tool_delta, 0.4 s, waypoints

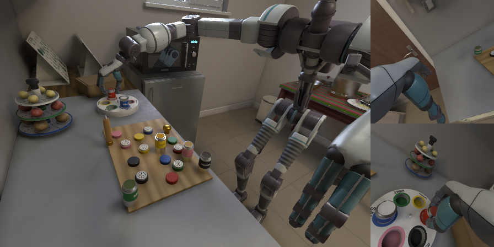R -365 413 932, 0 100 0, -92 0 -40, 31, tips 22 32 153, 30 84 154, 5 82 155. L 246 232 185, 0 100 0, 79 0 62, 119, tips 22 14 152, 30 -130 154, 6 -130 154. Base. Camera 1311, 5 53 85, 100 -10 0

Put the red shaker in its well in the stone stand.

R500500505500500500487t501500500i500501500m500501500 B500500500
